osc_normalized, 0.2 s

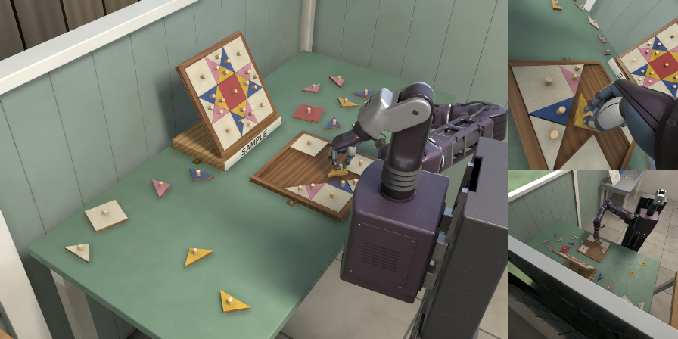R 251 -424 62, -1 0 -100, 95 31 -1, 5, tips 12 30 105, 20 46 106, 6 48 105, -8 35 50, -18 34 45. Base. Camera -9 779 1011, 32 -71 -63, -91 -41 1

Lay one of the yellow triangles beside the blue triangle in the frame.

[0.004, 0.007, -0.034, -0.002, -0.009, 0.016, 1.00, 0.000, 0.000, 0.000, 0.000, 0.000, 0.000, 0.000, 0.000, 0.000, 0.000, 0.000, 0.000, 0.000, 0.000, 0.000, 0.000, 0.000, 0.000]
